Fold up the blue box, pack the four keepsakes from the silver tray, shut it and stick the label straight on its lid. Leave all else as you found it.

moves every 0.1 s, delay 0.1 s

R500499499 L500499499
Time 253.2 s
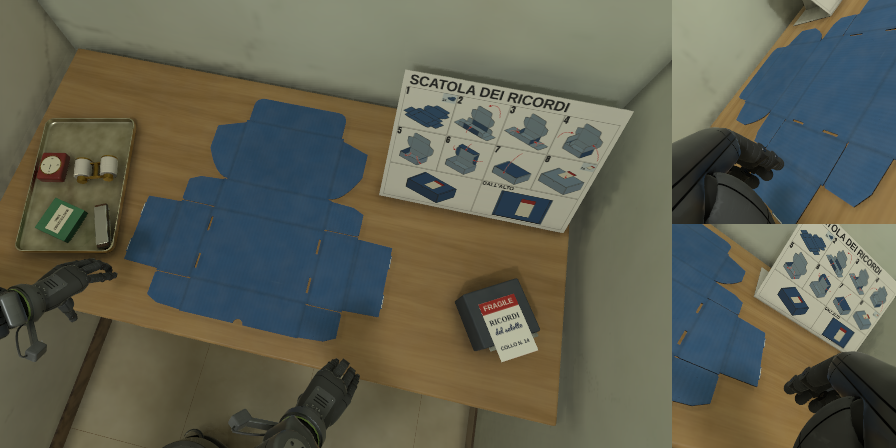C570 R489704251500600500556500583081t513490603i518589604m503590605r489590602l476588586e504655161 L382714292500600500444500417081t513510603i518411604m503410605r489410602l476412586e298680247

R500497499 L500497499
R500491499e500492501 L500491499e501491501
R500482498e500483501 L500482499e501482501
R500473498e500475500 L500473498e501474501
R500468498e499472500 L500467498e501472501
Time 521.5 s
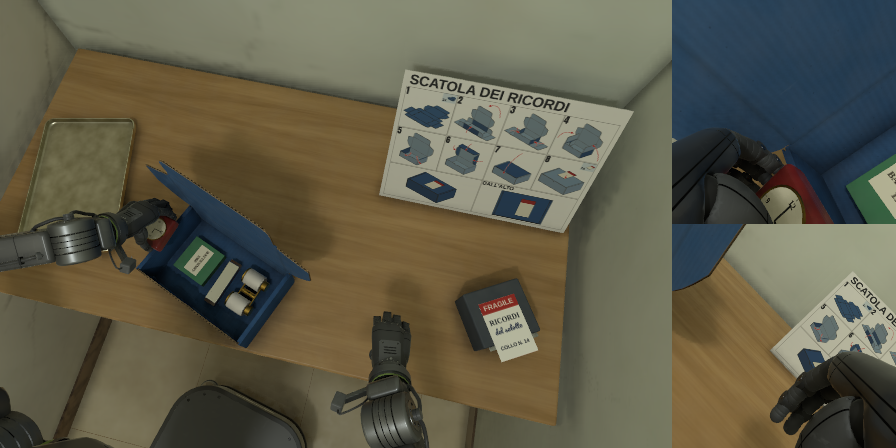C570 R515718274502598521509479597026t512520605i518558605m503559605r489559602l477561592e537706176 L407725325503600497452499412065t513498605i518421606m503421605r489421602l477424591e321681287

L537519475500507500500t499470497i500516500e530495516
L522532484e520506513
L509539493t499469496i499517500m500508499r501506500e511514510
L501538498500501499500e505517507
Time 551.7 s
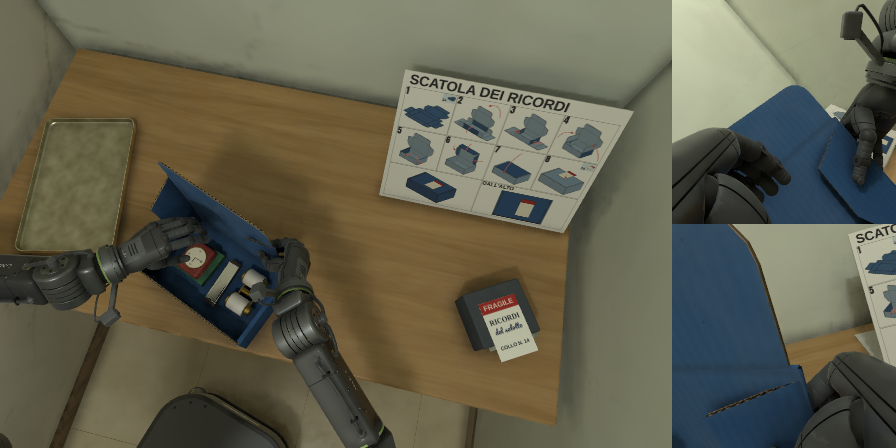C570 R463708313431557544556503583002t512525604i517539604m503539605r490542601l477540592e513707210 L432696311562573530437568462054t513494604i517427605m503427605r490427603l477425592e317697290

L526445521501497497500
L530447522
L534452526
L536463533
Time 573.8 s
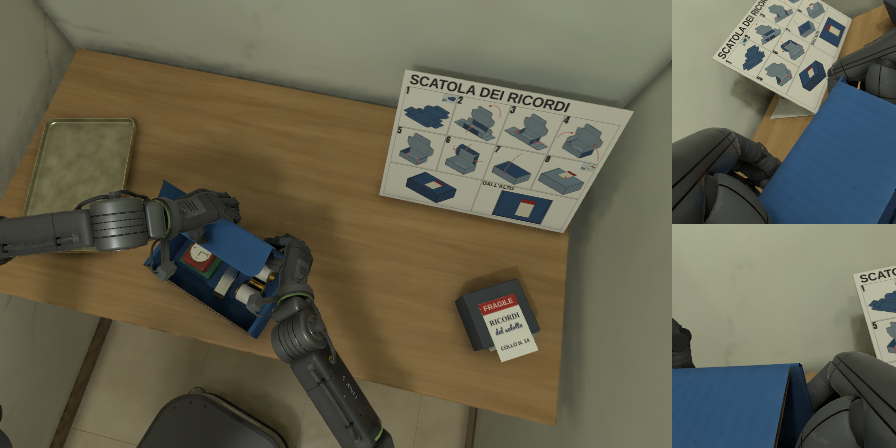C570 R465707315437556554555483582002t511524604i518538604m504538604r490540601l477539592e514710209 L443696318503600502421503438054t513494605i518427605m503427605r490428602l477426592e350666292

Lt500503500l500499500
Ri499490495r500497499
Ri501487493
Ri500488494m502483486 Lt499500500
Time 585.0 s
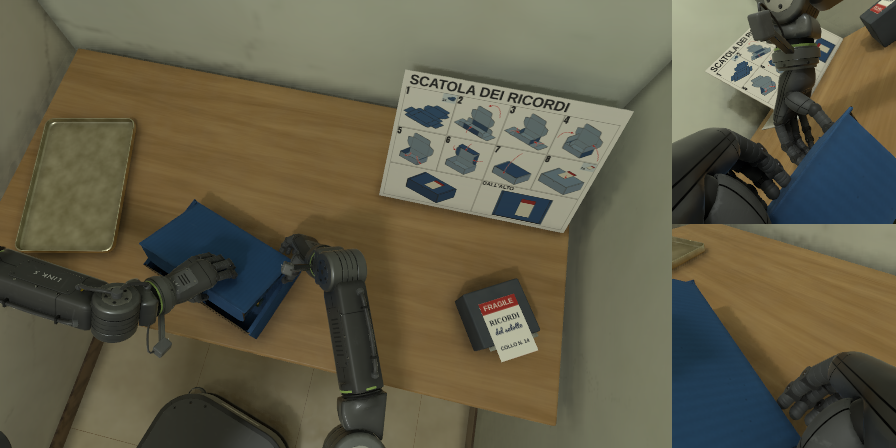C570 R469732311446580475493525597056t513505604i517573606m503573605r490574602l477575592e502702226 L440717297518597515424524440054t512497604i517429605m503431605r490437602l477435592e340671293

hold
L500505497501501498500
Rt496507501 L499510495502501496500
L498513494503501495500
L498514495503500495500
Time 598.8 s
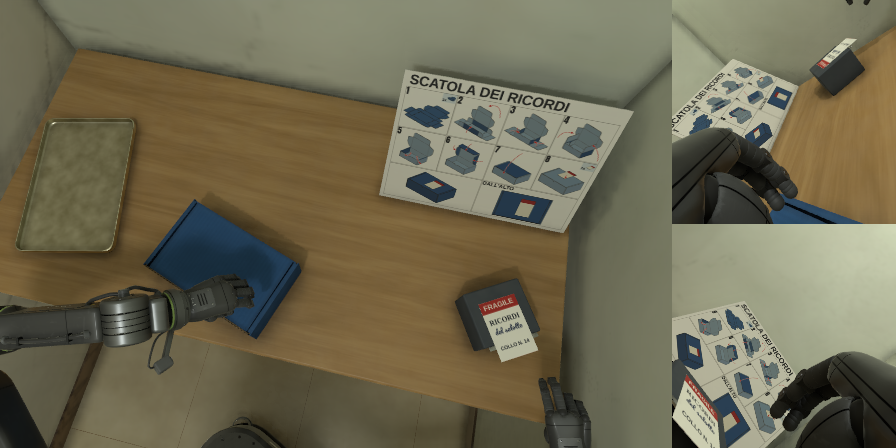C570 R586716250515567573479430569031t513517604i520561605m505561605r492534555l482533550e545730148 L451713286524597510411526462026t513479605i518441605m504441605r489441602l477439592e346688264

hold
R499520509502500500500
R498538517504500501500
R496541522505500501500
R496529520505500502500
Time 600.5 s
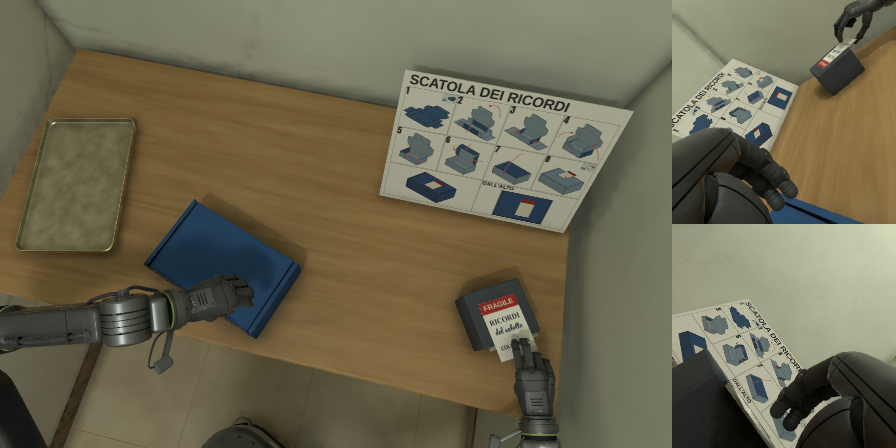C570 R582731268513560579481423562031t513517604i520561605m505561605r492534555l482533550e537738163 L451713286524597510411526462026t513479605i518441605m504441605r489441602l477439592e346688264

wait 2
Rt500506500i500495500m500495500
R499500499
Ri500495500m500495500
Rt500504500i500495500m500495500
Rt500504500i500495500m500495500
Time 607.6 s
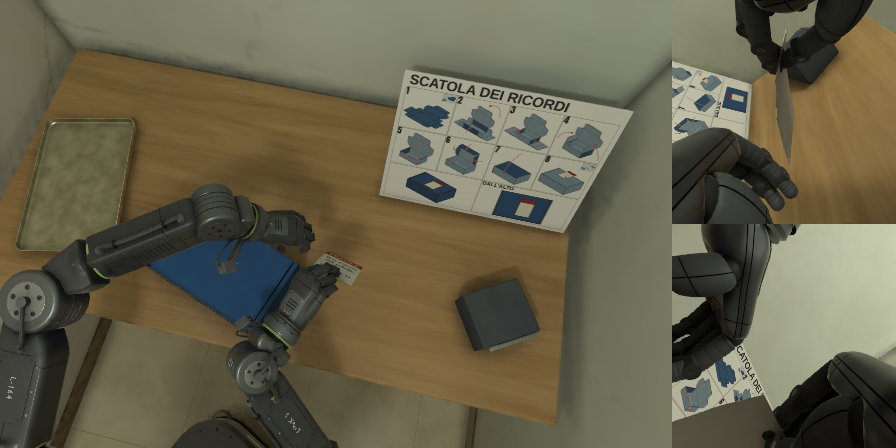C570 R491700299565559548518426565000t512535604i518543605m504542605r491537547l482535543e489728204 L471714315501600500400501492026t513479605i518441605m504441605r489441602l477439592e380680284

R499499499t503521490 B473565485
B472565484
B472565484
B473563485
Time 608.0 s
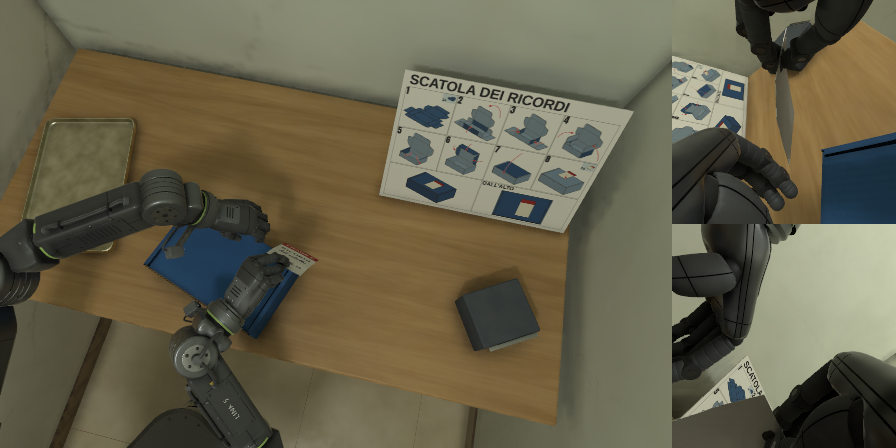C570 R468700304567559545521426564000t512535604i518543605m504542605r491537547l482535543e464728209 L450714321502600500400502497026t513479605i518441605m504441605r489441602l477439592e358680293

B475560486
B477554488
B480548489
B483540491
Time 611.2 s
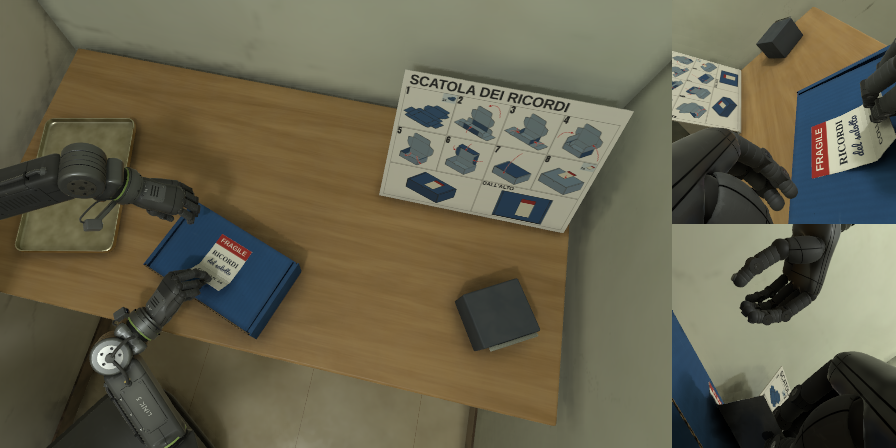C570 R430725302569559542524426563000t512535604i518543605m504542605r491537547l482535543e426743205 L419714330502600500400502503026t513479605i518441605m504441605r489441602l477439592e325680308

L540517475500508500500
L542518474500508500500
Ri497489494 L538519476501507500500
L533519479501506499500
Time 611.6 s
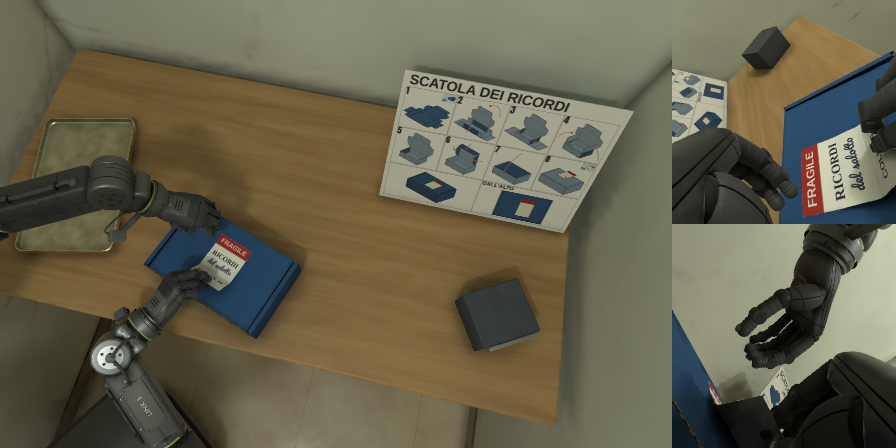C570 R430725302569559542525426563000t512534604i520542605m504541605r491537547l482535543e426743205 L430719323501600499401501511026t513479605i518441605m504441605r489441602l477439592e336683305

L524520484
L516520489e517509492
L507518494
L502515496
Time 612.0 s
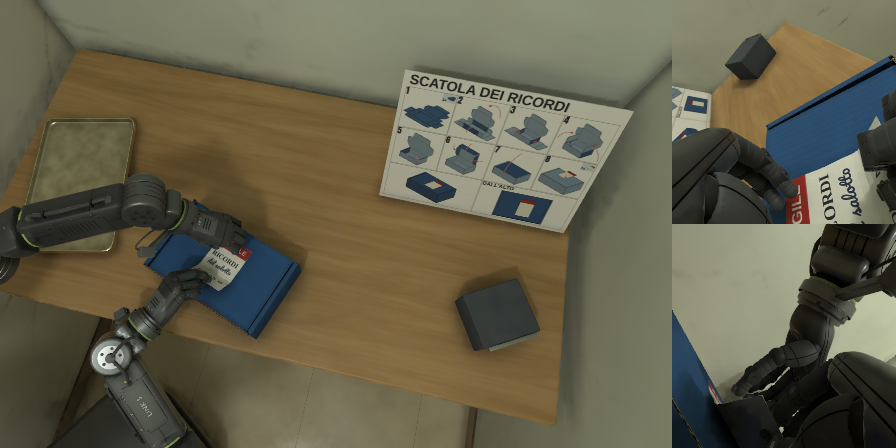C570 R430725302569559541525426563000t513534604i521542605m504541605r491537547l482535543e426743205 L440726318502600500401502516026t513479605i518441605m504441605r489441602l477439592e346687301

L500509498500500500500
hold
Lt500501500
hold
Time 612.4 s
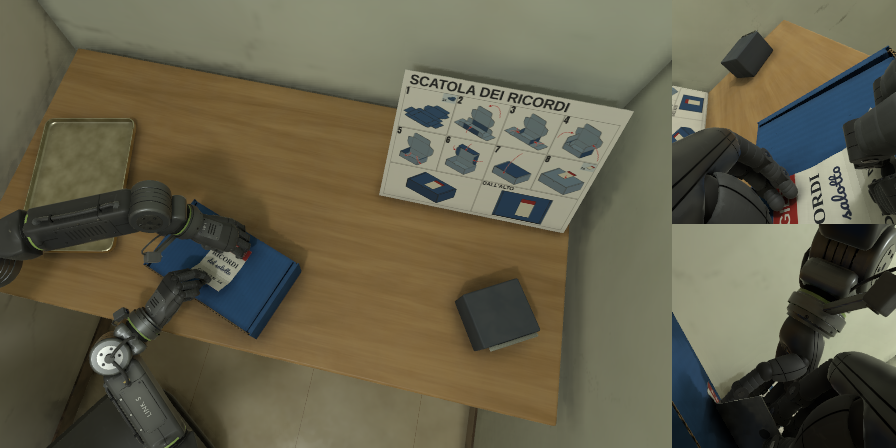C570 R430725302570559542524426563000t513534604i521543605m504541605r491537547l482535543e426743205 L440729317502600500401502516025t512479604i518441605m504441605r489441602l477439592e347688301

hold
Rt501516493i497492497m500491495
Rt500506498i499497499m500497498
Rt500499500i500501500m500501500
Rt500499500
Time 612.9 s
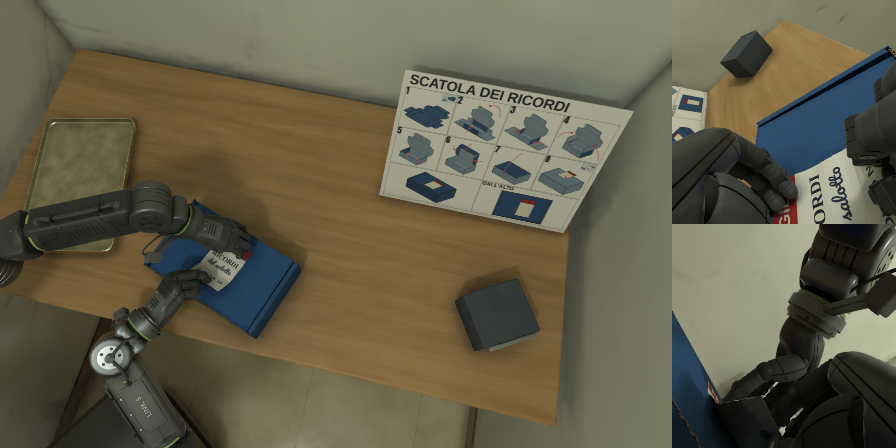C570 R430725302569559542524426563000t512534604i521543605m503541605r491537547l482535543e426743205 L441729317502600500401502517026t512480604i518441605m504442605r489441602l477439592e347689301

Rt500498500i500502500m500502500 Li499500500
Rt500498500i500502500m500502500
Rt500494500i500506500m500507500r500499501l500500501
Rt500491500i500508500m501510500l501498502 Lt501501501m499499501
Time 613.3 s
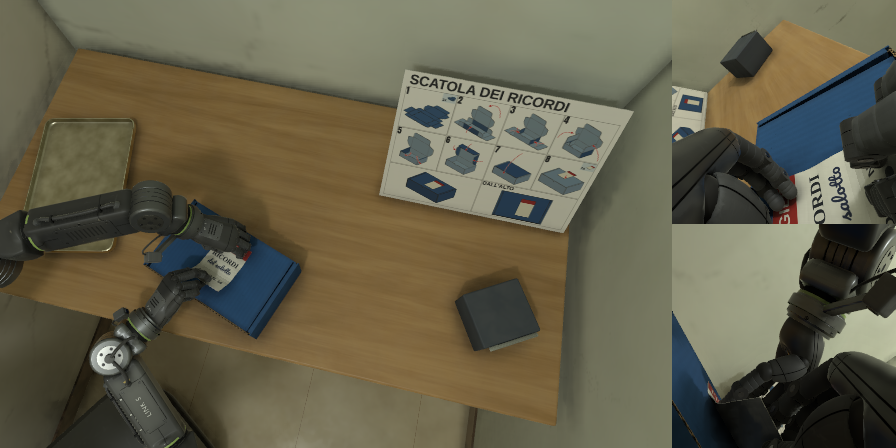C570 R430725302569559542524426563000t513532604i521545605m504543605r491537547l482535543e426743205 L441729317502600500401502517026t512480604i517441605m504442605r489441602l477439592e347689301

Rt500490500i499507500r500499504l500499503
Rt500492500r500497504l501498504
Rr500499505l500499505 Li501500500
Rt499497500
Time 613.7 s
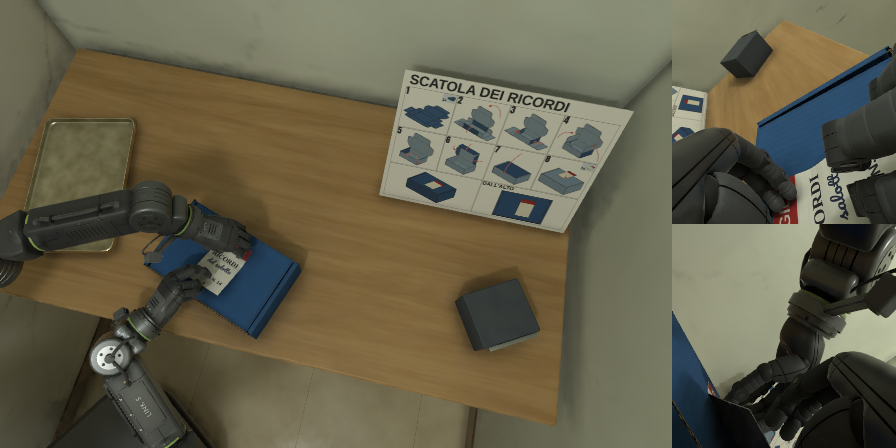C570 R430725302569559542524426563018t514522604i520553605m505553605r491535550l482533546e426743205 L441729317502600500401502517026t512480605i517441605m503442605r489441602l477439592e347689301

R499499498t498498500r500501503 Lm500499500
R496500493t498499500r500500502e496508496
R492500486t498500500l501500501e490516493 Lt501501500m501498500
R489500479t497500500e486522490 Lm501499500
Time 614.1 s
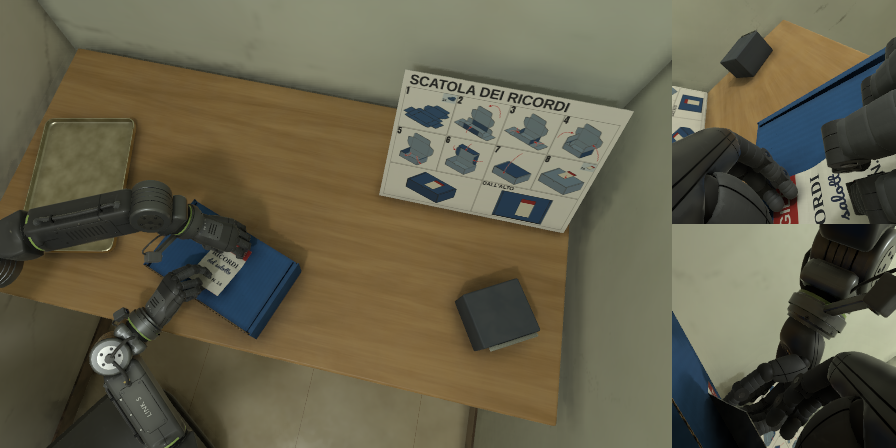C570 R430725302569559542524426563020t514521604i520553605m505553605r491534554l482532549e425744205 L441729317501600500401502517026t513480605i518441605m503441605r489441602l477439592e347688301

R490499476t500504500r500500501e485524487
R499496472e486525483
R509492467e487525479
R521487464e494520476
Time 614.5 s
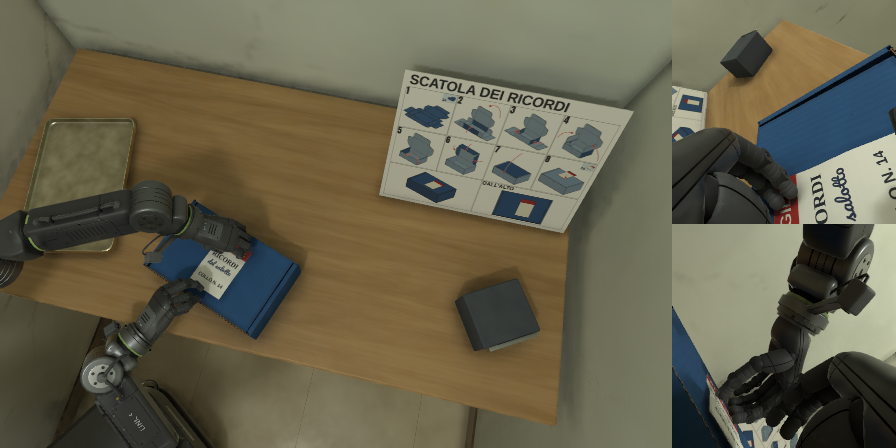C570 R427725294569559542524426563018t512523604i520553605m505553605r491534555l482532550e421752201 L441729317502600500401502517026t513480605i518441605m504441605r489441602l477439592e347689301

R529485463e506511474 L499501499
R537484464 L498496498
R542484465 L496491495
R545484466e517501473 L492490488t500501500m500501500
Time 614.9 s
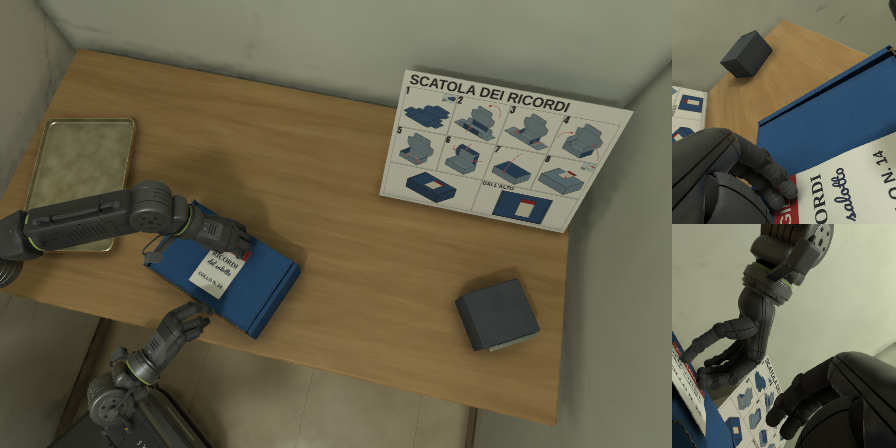C570 R436720282569559542524426563016t513525604i520553605m505553605r491534556l482532550e421756192 L440729317501600500401501517026t513480605i518441605m504441605r489441602l477439592e347688301

R547483467e516500474 L488494481
R548484467 L488504483t499500500
R546485470 L493510490
R532490478 L497510496t500499500
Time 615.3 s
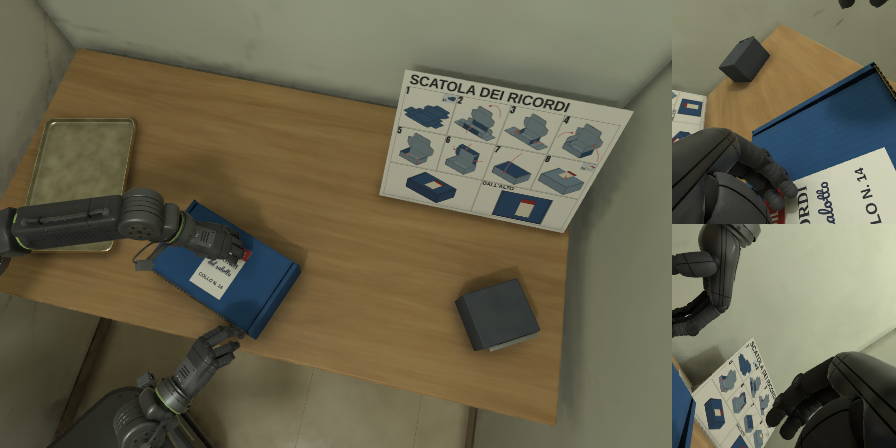C570 R452715271569559542524427563016t513525604i520553605m505553605r491534556l482532550e428756182 L438727312502600500401502516027t513481605i518441605m504441605r489441602l477439592e341686303

hold
R504498496 L498496497
L496490495
L492490488
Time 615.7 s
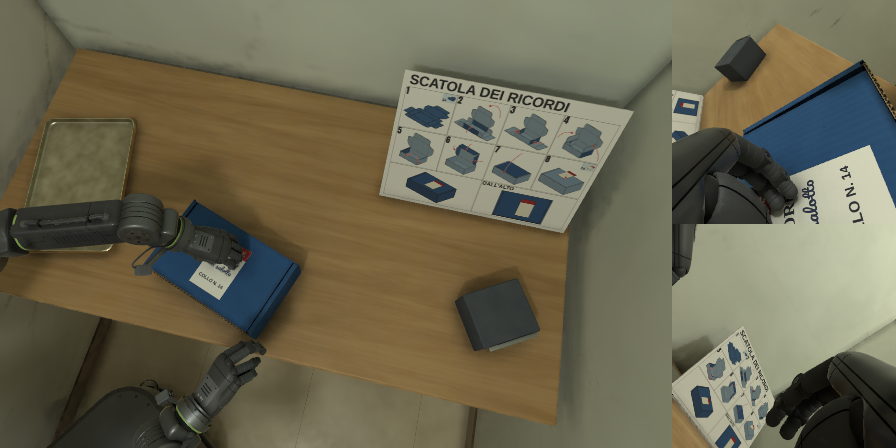C570 R460712265569559542524426563016t513525604i520553605m505553605r491534556l482532550e432754177 L437729311501600500401501516026t512480605i518441605m504442605r489441602l477439592e341687304

L487494481
L489504483e489495504
L493510490
L498510496
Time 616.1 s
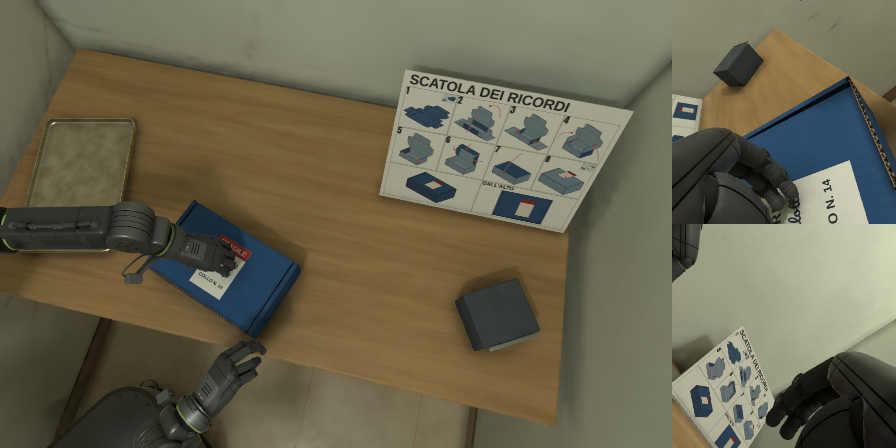C570 R460712265569559542524426563016t513525604i520553605m505553605r491534556l482532550e432754177 L434728307502600500401502516026t513480605i518441605m504442605r489441602l477439592e336684305

hold
L498496498
L496490495
L492489488
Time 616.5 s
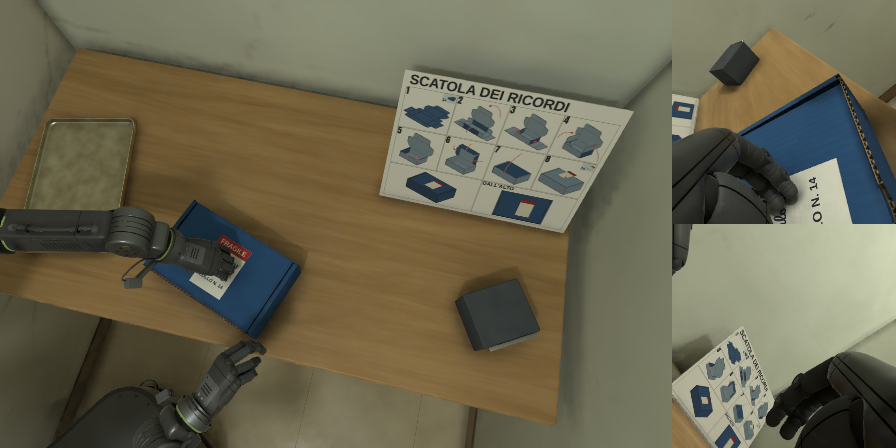C570 R460712265569559542525426563016t513525604i520553605m505553605r491534556l482532550e432754177 L433730306501600500401501516026t512480605i518441605m504442605r489441602l477439592e336684305

L488494482
L490504484
L494511491
L498511497
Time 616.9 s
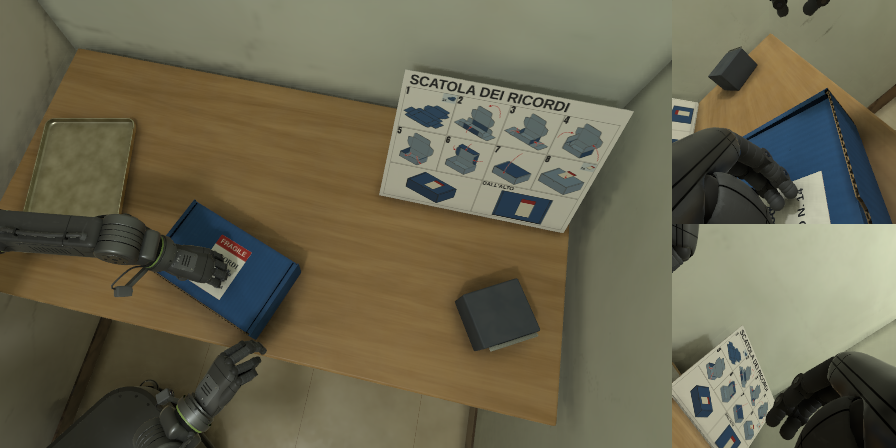C570 R460712265569559542524426563016t513525604i520553605m505553605r491534556l482532550e432754177 L430728301502600500401502516026t513480605i518441605m504442605r489441602l477439592e333682306

hold
hold
hold
hold
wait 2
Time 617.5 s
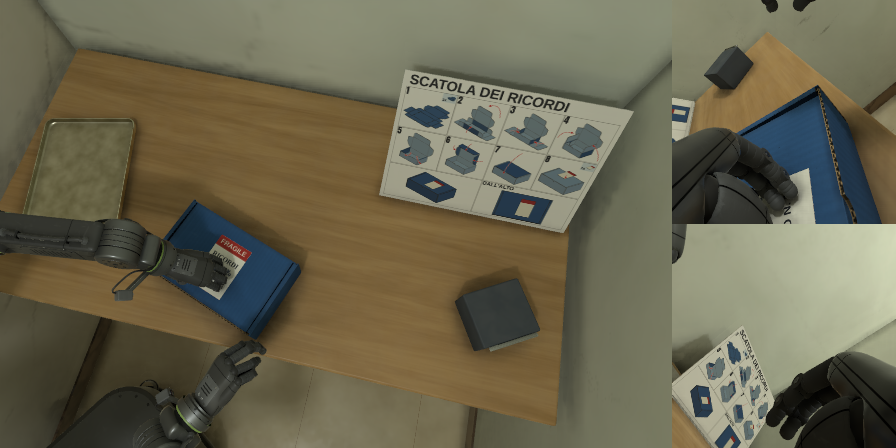C570 R460712265569559542525426563016t513525604i520553605m505553605r491534556l482532550e432754177 L430730300501600500401501516026t512480605i518441605m504442605r489441602l477439592e333683307

R499500501 Lm499499500
hold
Lt501501500
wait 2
R505495496t500494500i500507500m500507500 L499490500t501507500i500494500m501494500r500495500l500494500
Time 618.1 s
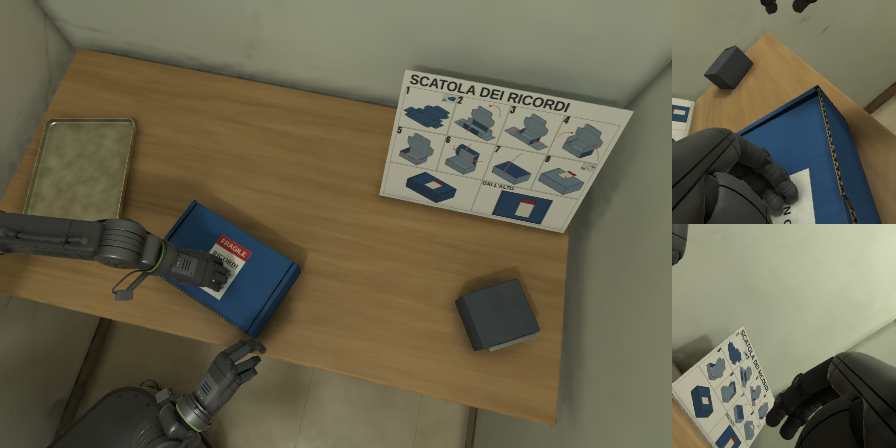C570 R460712266569559542525426563016t513525604i520553605m505553605r491534556l482532550e432754178 L430730300501600500401501516026t512480604i518441605m503441605r489441602l477439592e333683307

R511491492t500488500i500513500m500513500 L497478500t501514500i500489500m501487500r500489500l501491500
R515488489t500483500i500517500m500517500 L491467501t500519500i500484500m501483500r500485500l501487500e492485499
R515487488t500482500i500518500m500518500 L482464501t500517500i500483500m500483500r500483500l500486498e484483501
R515486488t500484500i500516500m500516500 L473467503m500490500l500491498e476485503
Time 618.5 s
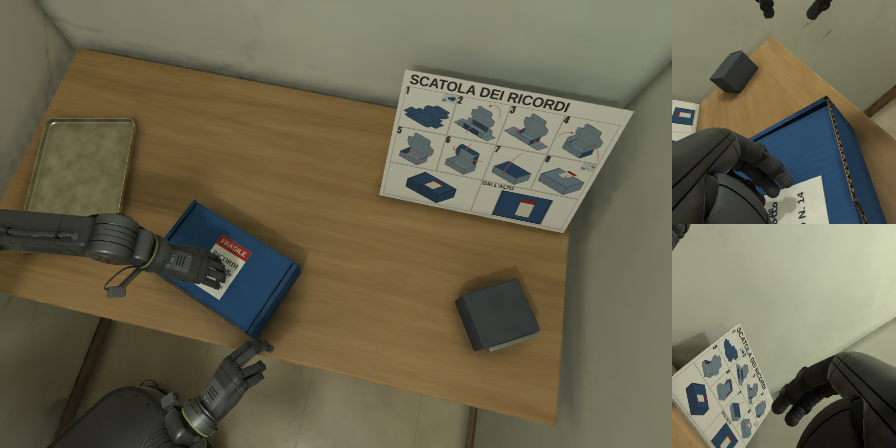C570 R464710263569559542525426563044t512511604i520568605m505568605r491534556l482532550e434753176 L429723301502600500401502516055t513495605i518428606m504427605r489428603l477427592e331681306

R514487490t500489500 L466470505t500504500l500494498e470489505
R510491493 L463474506e467492505
L461474506l500498499e466494505
R501498498 L461474506e466494503
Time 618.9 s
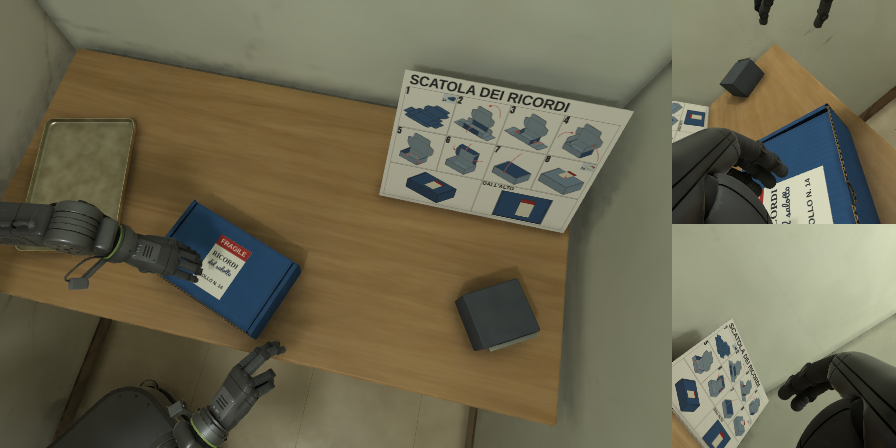C570 R469706260569559542525426563071t512498604i520581605m505581605r491534556l482532550e437750174 L418713303502600500401502516070t513502605i518419605m504420605r489419603l477419590e321676308

L463475506e469495502
L474482504
hold
hold
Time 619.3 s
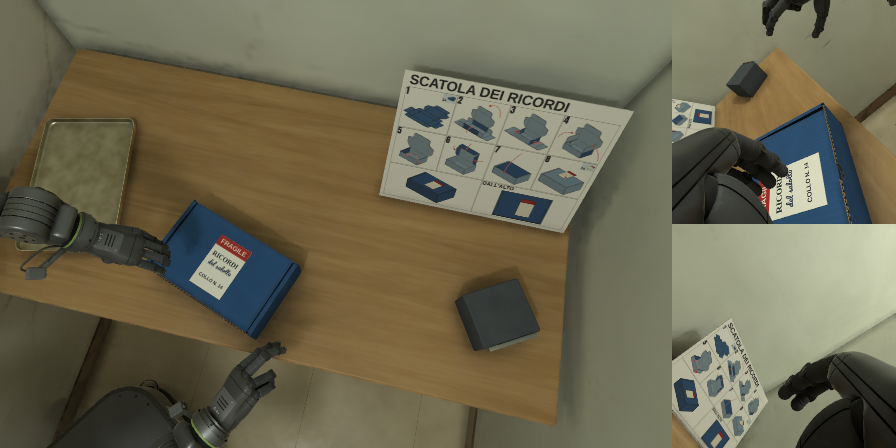C570 R469706260569559542524426563071t512497604i520581605m505581605r491534556l482532550e438749174 L406705304502600500401502516070t513502605i518419605m504420605r489419603l477421590e310674309

hold
L499500499
hold
hold
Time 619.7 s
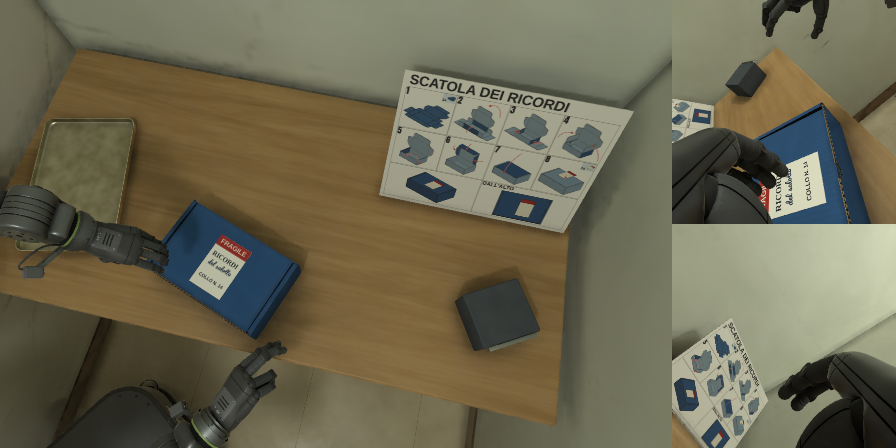C570 R469706260569559542525426563071t512497604i520581605m505581605r491534556l482532550e437750174 L406705304502600500401502516070t513502605i518419605m504420605r489419603l477421590e309674309

hold
R499499499
hold
hold
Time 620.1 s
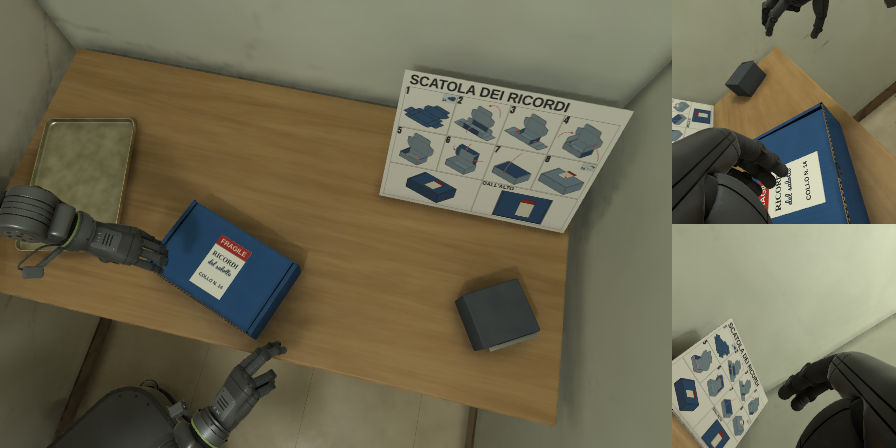C570 R469706260569559542525426563071t512497604i520581605m505581605r491534556l482532550e437750174 L406705304502600500401502516070t513502605i518419605m504420605r489419603l477421590e309674309

hold
hold
hold
hold
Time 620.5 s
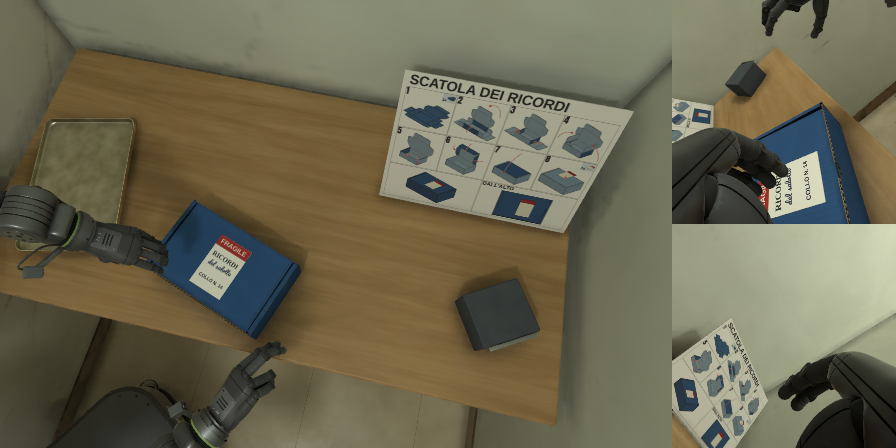C570 R469706260569559542525426563071t512497604i520581605m505581605r491534556l482532550e437749174 L406705304502600500401502516070t513502605i518419605m504420605r489419603l477421590e309674309

done
